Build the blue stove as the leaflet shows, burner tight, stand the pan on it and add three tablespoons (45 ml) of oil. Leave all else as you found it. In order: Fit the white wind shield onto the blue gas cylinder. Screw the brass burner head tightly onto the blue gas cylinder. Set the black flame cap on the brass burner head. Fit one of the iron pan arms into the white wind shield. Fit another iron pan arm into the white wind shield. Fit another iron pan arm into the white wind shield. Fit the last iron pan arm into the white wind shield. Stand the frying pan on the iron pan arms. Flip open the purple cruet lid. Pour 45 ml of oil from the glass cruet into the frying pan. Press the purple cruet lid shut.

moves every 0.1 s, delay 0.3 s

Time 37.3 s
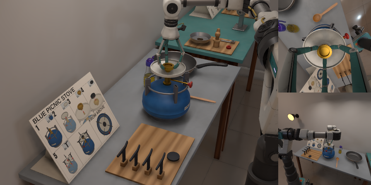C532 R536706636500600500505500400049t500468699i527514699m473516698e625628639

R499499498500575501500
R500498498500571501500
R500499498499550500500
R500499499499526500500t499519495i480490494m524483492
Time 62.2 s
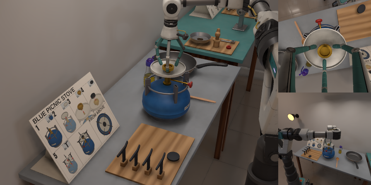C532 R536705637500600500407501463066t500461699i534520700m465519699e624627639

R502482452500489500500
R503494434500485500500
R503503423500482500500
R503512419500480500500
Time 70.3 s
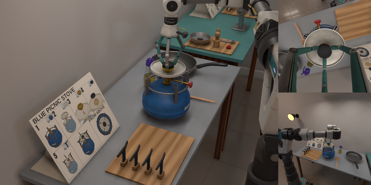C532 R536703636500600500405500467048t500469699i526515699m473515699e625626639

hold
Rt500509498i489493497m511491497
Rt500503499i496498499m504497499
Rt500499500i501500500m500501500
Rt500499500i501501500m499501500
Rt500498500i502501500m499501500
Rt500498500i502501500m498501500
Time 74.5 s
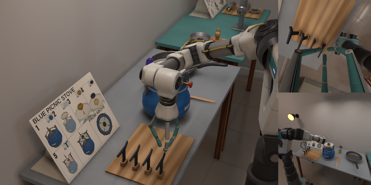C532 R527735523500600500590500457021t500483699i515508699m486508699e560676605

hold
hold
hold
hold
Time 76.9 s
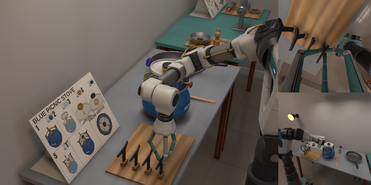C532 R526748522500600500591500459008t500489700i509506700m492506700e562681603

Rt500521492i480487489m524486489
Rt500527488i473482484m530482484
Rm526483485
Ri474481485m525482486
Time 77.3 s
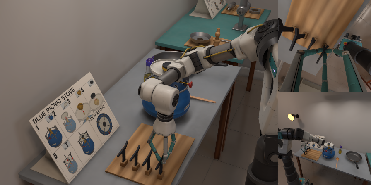C532 R525748522500600500591500459003t500490699i504504699m494504699e562681603

Rt500523490
hold
hold
R501491499
R501482499i475480485m525481485
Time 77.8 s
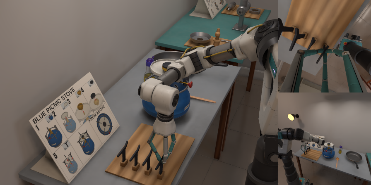C532 R525749522500600500591500459001t500491698i504504698m496504698e562681603

R500467499500497500500
R500453501500493500500
R499441510501484500500e487465514
R498435521501474500500i476479485m524481486e490449526
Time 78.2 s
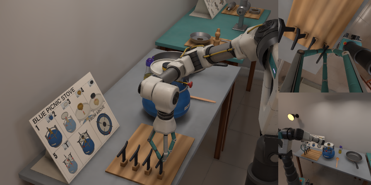C532 R526745522500600500591500459001t500491698i504504698m496504698e561681603

R497435536501466500500e501444535
R496439547500461500500e516448540
R495446556500458499500
R494452561500455499500
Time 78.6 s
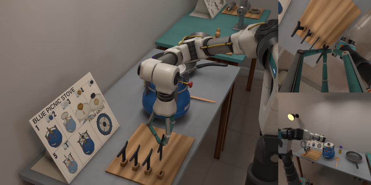C532 R525726527499600501598501479000t500491699i504504698m496504698e557670606

R493458565500453499500
R493462568500452500500i477479485m524480486
R493467571501451500500
R493470572501451501500
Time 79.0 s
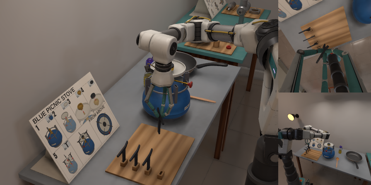C532 R522708546500600500596500528000t500490699i504503698m496503698e564654620

R492473573501450500500
R492475573500451500500
R492478574501452500500i478479485m522480486
R492480575501454501500
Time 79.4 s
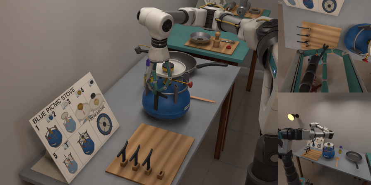C532 R519697571500600500565501576000t500490699i504503698m496503698e579644631

R492484576501456501500
R492487576501458500500
R492493573501462500500
R493498567501467500500
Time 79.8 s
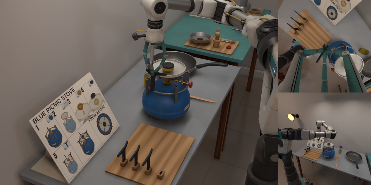C532 R516690597500600499515501599000t500490699i504503698m496502698e592638636

R495507552501478500500i479478486
R497514535
R499517517
R500516506m521481487
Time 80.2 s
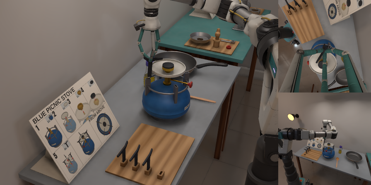C532 R513688622500600499472501596000t500490699i504502698m496502698e598635638

R501510500
hold
hold
hold
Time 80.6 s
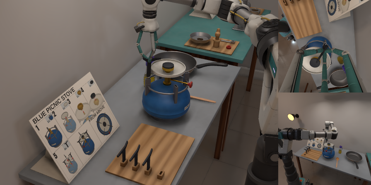C532 R512694629500600499467501594000t500489699i504502698m496502698e599636638

hold
Ri480478486m520480487
hold
R501497498
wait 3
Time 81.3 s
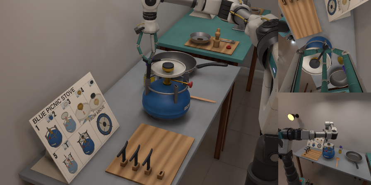C532 R512695629500600500467500594000t500489699i504502698m496502698e600636638

R500499498t500526490i481478487m519480488
R499500499500499499500
R497501500
R497503501500498498500
R498504500
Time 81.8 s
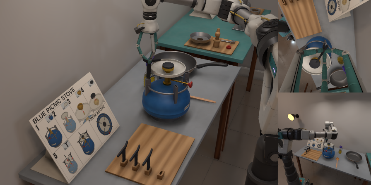C532 R512695629500600500467500594001t500489699i504502698m496502698e600636638

R500505499
R501505498500500500500
R501505499t501526489i481477487m518480488
R501505499
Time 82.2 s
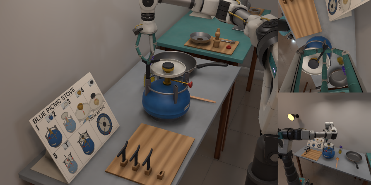C532 R511696629502600500465501594001t500489699i504502698m496502698e598637637

R501506499
R501506498
R501506498
R501505498i482477488m517481489
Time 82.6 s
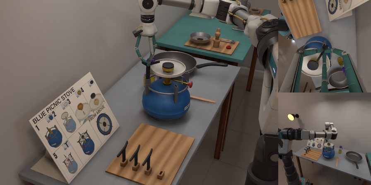C532 R511699629502600500465501594001t500489699i504502698m495502698e598638637

R501505498
R501505498
R501506498
R501505499
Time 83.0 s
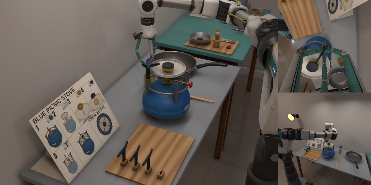C532 R511701629502600500465501594001t500489699i504502698m495502698e598638637

R501504499
hold
Rt501527489i483478487m516480489
R501498499
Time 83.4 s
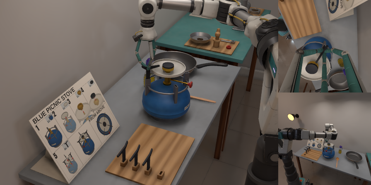C532 R511704629502600500465501594001t500489699i504501698m495501698e598639637

hold
hold
hold
hold
hold
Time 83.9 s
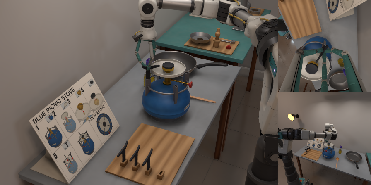C532 R511704629502600500465501594001t500489699i504501698m495501698e598639637

R501499498t500517494i489488493m510488494
Rt500503499i498498499m502498499
Rt500499500i501500500m499500500
Rt500499500i501500500m499500500
Rt500498500i502500500m498500500
Rt500498500i502501500m498501500
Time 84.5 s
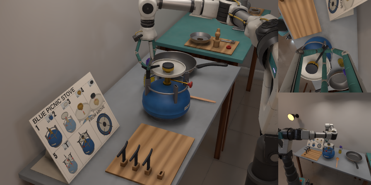C532 R511704629502600500465501594002t500488699i504502698m495502698e598639637

Rt500494500i509505500m492504500
Rm492505501
Rt500498500i507504501
Rt500502500
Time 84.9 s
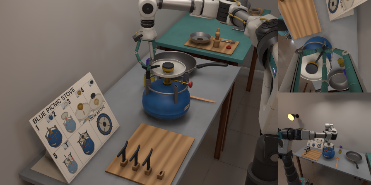C532 R511704629502600500465501594007t500485699i506503699m493503699e598639637

hold
Rm500501500
R501495498
R501488498
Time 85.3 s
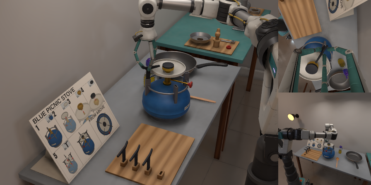C532 R511704629502600500465501594022t500481699i515508699m485508699e598639637

R501480498
R501474496500499500500
R501474489500498500500
R501482476500496500500
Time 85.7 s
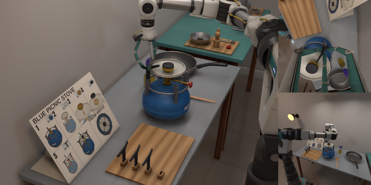C532 R511703629502600500465501594022t500483699i515509700m485509700e598639637

R501494460500493500500
R501506445500490500500
R501515434500487500500
R501521429500485500500
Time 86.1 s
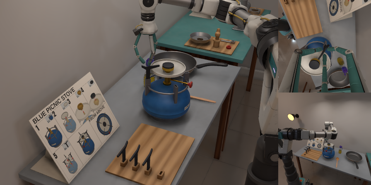C532 R511695626502600499463501593022t500483699i515509700m485509700e597637637

R502525427500484501500
R502526427500483501500
R503527428500482500500
R502528429499482500500
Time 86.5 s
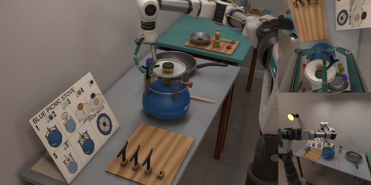C532 R511699606502600500451501587022t500483699i515509700m485509700e592640636

R501529429499482500500
R502531430499482501500e468520481
R502531430499482501500
R502532431499482501500
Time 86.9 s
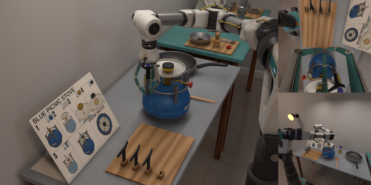C532 R512709582501600501434500575022t500483699i515509700m485509700e583647632

R502532431499483500500
R502533431500484500500
R502533433500486501500
R502533438500488501500
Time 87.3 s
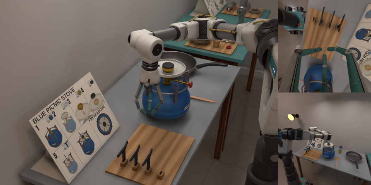C532 R512720558500600500419500559022t500483699i515509700m485509700e570654624

R502531449499492501500
R501525465
R501518481
R501509492
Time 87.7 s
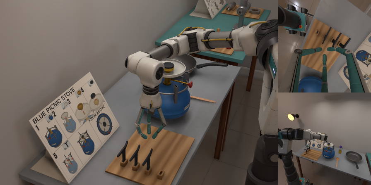C532 R513732535500600501410500544022t500483699i515509700m485509700e557664611

R501503498500499500500
R501500499
hold
hold
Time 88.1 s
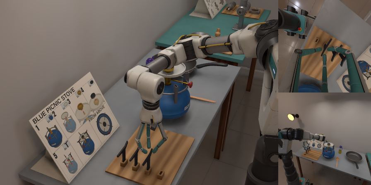C532 R513739526500600500409500541022t500483699i515509700m485509700e554668605

hold
hold
R501499500
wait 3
R499510500500501500500
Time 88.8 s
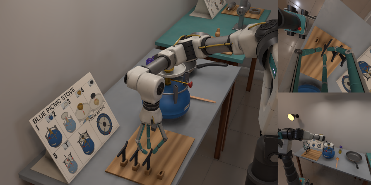C532 R513740526500600500408500540022t500483699i515509700m485509700e554668605

R497520501
R497525501
R498521500
R500513499
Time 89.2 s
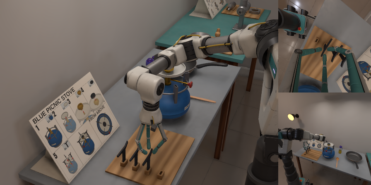C532 R513741527500600500408500540022t500483699i515509700m485509700e554668605

hold
hold
Rt500503500i497499500m502499500
Rt500505500i495497500m504497500
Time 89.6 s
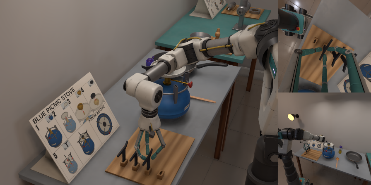C532 R512748527500600500409501541022t500483699i515509700m485509700e555671604

Rt500505500
Rt500505500i495497500m504497500
Rt500505500i495497500m505498500
Rt500501500i495497500m505498500
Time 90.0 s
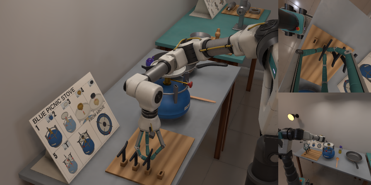C532 R512748527500600500409500541014t500487699i511507700m488507700e555672604

Rt500499500i495496500m500500499
Rt500506498i494496497m505496498
Rt500517494i485490492m516490493
Rt500525489i476485486m526484487
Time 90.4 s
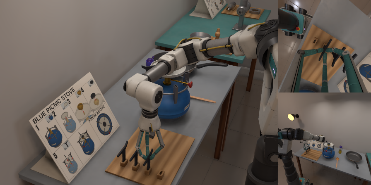C532 R512748527500600500409500541007t500488700i507505700m492505700e555672604

Rt500527488i474482484m527482485
Rt500525490i472482484m527483485
Rt500524490m527482485
hold
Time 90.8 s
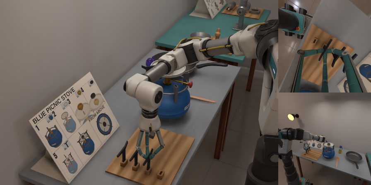C532 R512749527500600500409500541001t500491699i504505699m496505698e555672604

Ri473481484
hold
R501497499
R501491499
R501482499500501500500
R501469500500503500500
R502457503500507500500
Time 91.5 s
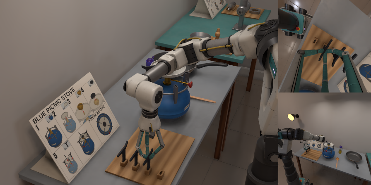C532 R512748527500600500409500541001t500492699i503505699m496505698e555672604

R506448514501518500500
R511445527501529500500
R517445542500540500500
R522448551500547500500
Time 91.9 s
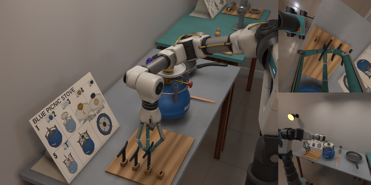C532 R512738528500600500411500545001t500492699i503505699m496505698e554668605

R524452557500551500500
R524457558500553499500
R523461557500553499500
R523464557500554499500
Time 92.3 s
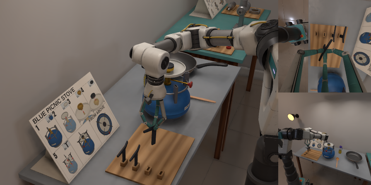C532 R518720542500600500441500581001t500492699i503505699m496505698e561660616

R523466557501554499500
R524467559501554499500
R525468560501553500500
R526469562501553500500
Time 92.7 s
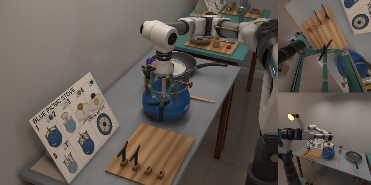C532 R525707563500600499501501600001t500492699i503505699m496505698e578652629

R527471565500552500500
R527473567500551500500
R527478567500546500500
R525484561501538499500
